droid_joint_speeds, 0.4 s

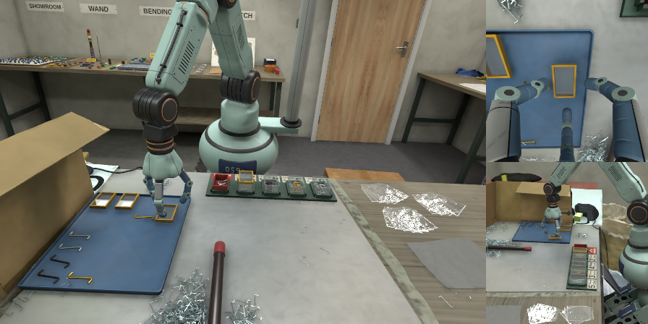R joints 22 23 109 7 39 -87, 405 -172 53, -2 1 -100, 51 86 0, 62, tips 0 -39 147, 34 20 147, -34 20 147. Torso joints 168. Base. Camera 1017 14 488, -89 1 -45, -1 100 4

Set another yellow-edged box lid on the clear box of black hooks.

[0.02, 0.05, -0.05, 0.00, 0.00, -0.02, 0.58, 0.000, 0.000, 0.000, 0.000, 0.000, 0.000, 0.000, 0.000, 0.000, 0.000, 0.000, 0.000, 0.000]
